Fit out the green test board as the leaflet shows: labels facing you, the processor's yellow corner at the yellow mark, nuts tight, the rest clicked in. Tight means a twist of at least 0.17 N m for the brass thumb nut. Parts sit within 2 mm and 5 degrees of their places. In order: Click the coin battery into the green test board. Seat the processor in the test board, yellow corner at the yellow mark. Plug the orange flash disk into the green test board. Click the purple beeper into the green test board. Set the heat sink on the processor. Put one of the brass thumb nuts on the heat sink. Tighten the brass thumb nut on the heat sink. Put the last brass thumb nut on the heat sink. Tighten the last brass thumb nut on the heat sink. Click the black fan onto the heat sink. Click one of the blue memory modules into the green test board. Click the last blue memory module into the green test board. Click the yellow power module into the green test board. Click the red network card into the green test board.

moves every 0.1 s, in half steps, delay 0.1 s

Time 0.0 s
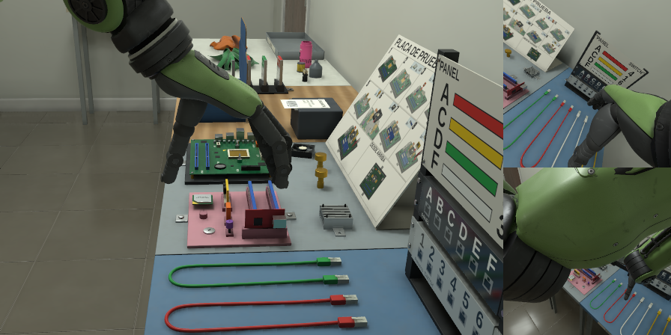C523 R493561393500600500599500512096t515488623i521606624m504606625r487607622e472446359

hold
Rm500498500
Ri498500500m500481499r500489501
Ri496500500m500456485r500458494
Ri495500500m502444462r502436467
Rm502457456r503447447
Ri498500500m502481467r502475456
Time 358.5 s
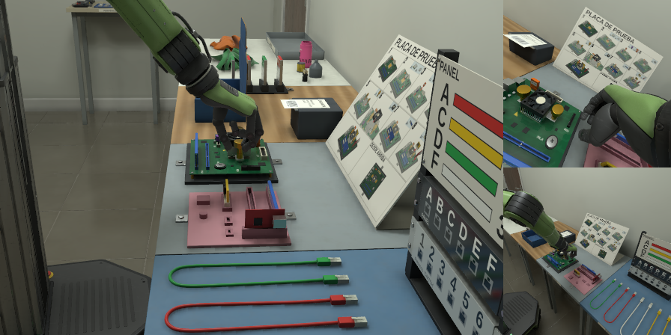C523 R496596506502599511599497510018t515531624i524563626m506563625r490540566e431493473

R558480406506500501500
R552468406506500501500
R546460409506500501500
R536460425506500501500
R525468444
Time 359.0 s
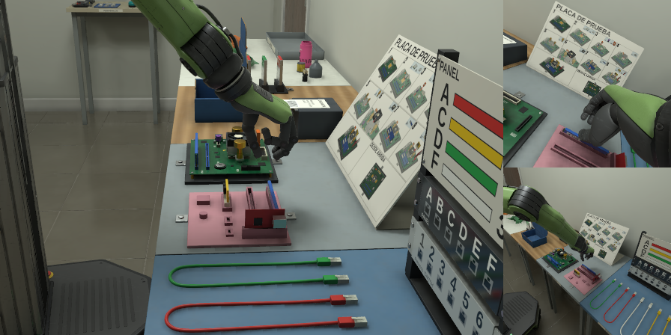C523 R509588483500599517600498510018t515531624i524563626m506563625r490540566e434490474

R512482470
R505494489
hold
hold
hold
R500500500
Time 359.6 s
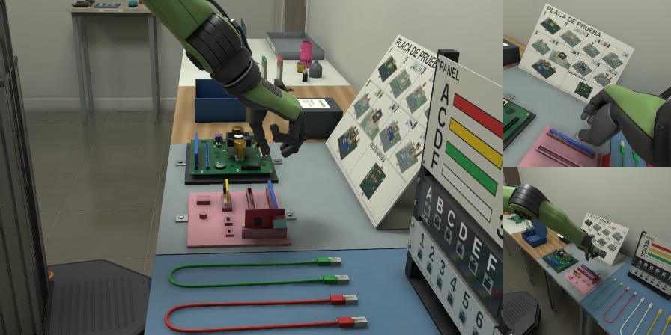C523 R511586479500599517600498510018t515531624i524563626m506563625r490540566e435490475

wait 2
R500504500
R500516500e500518500
R500534500e500532500
R502548502e500544500
R502558502e500548500
R502556500e500548500
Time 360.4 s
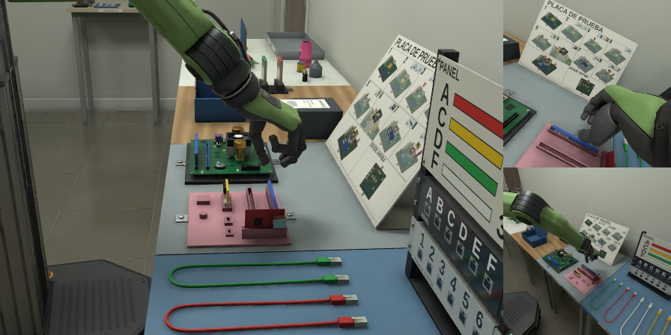C523 R511594479500599517600498509018t515531624i524563626m506563625r490540566e435498475

R502552500e500548500
R504540499e500546500
R504524499e502530502
hold
hold
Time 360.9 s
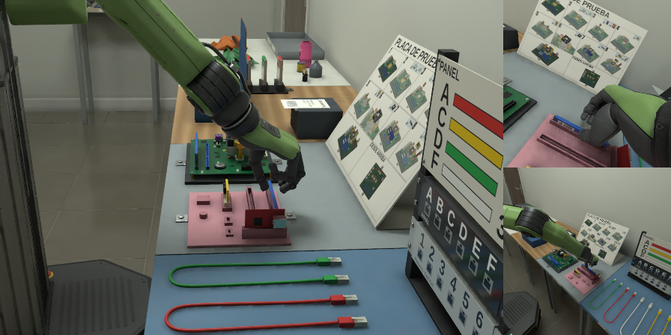C523 R511604478500599517600498510018t515531624i524563626m506563625r490540566e435507475

hold
hold
hold
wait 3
R498502500500500502500
R498504500498500502500
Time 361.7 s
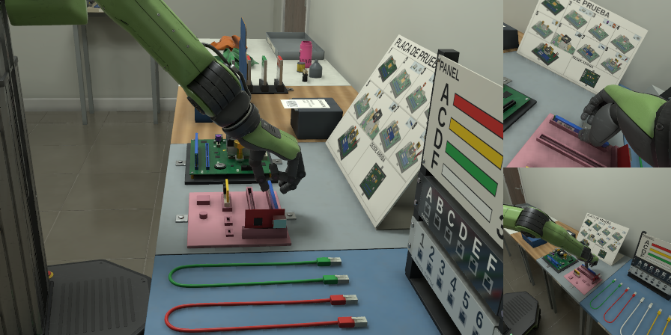C523 R511603479500599517600498510018t515531624i524563626m506563625r490540566e435507475

hold
hold
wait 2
R500502500
R500504500
R500506500
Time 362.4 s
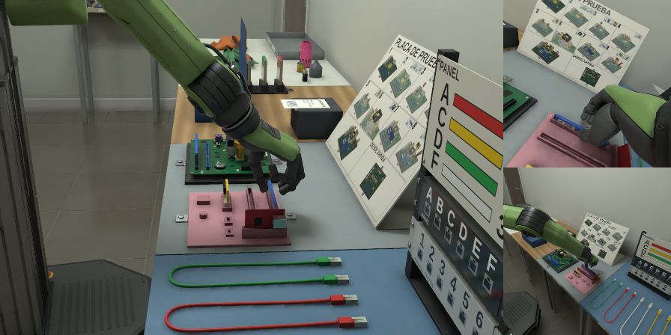C523 R510604479499599516600499510018t515531624i524563626m506563625r490540566e435507475

R500506500
R500508500
R500508500
R500510500
R500508500
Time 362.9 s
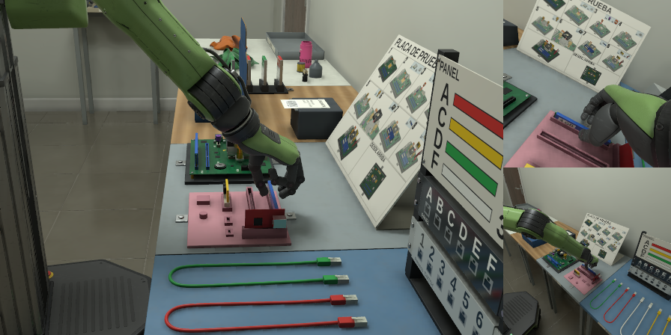C523 R510606478499599516600499510018t515531624i524563626m506563625r490540566e435510475

R500508500e502508502
R500508500e502508502
R500508500
hold
hold
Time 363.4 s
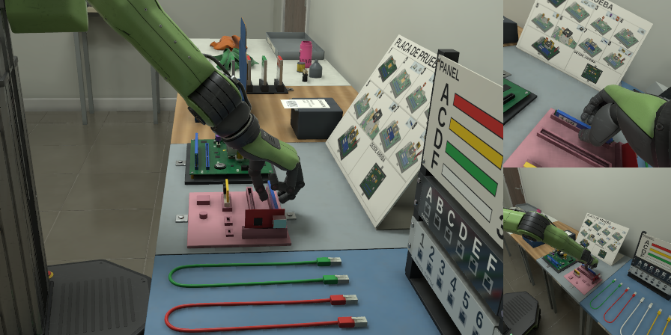C523 R511608478499599516600499510018t515531624i524563626m506563625r490540566e435511475

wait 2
Rt500505500i500494500m500495500
hold
Rt500505500i500494500
Rt500504500i500494500m500495500
Rt500504500i500494500m500495500
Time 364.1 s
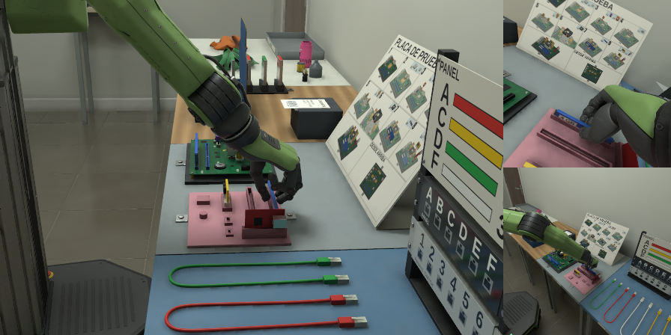C523 R511608478499599516600499510007t515535624i524557626m506558625r490540566e435511475

Rt500504500i500494499m500495500
Rt500501500i499497499m500499500
R498502502t501507497i499495498m500497498r500500499
Rt502514495i498492497m500495497r500500497
Rt502516494i498491496m500494496
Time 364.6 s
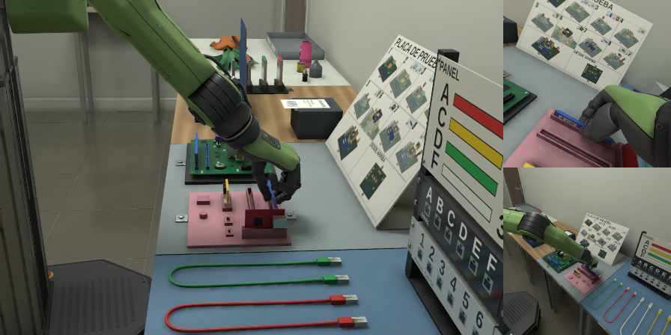C523 R511608478499599516600499510002t515538624i524554626m506555625r490540565e435511475

Ri497490496m499493496r500500497
Rm499493497r500500497
hold
Rr500500497
hold
R500496500r500501497
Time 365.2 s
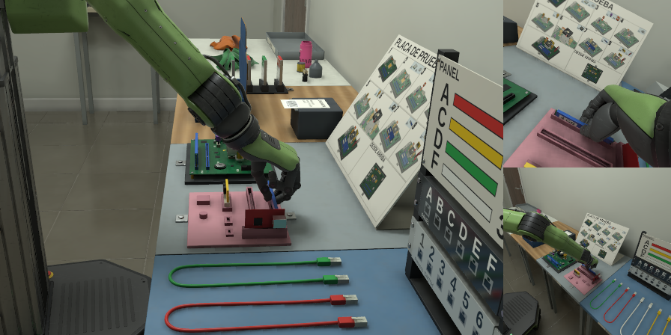C523 R511608479499599516600499510001t515538624i523554626m506555625r490540560e435511475

R500488500e502488502
R500472500e502472502
R498456500r500501498e502460500
R498444500e500452500
R498440500e502450500
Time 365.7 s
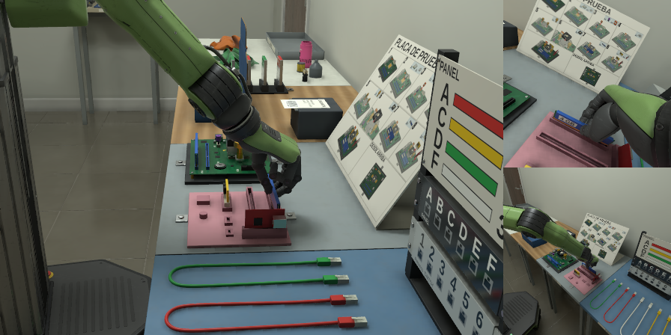C523 R511602478499599516600499510001t515538624i523554626m506555625r490542557e435504475

R498442500e502452502
R496446503e502452502
R496448503e502452500
R494450503e500454500
R496448501e500452500
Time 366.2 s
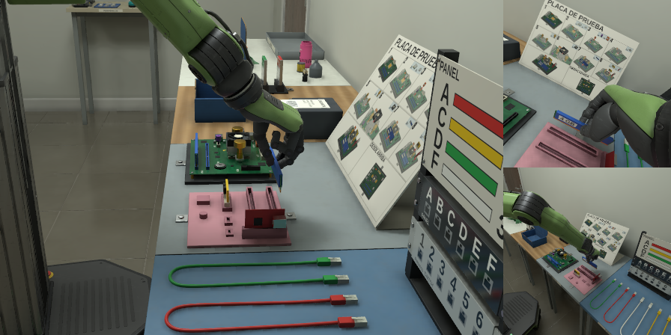C523 R511589478499598517599499510001t515538624i523554626m506555625r490542556e435491475

R496448501e500452500
R496454501e500454500
R496468503e500462500
hold
hold
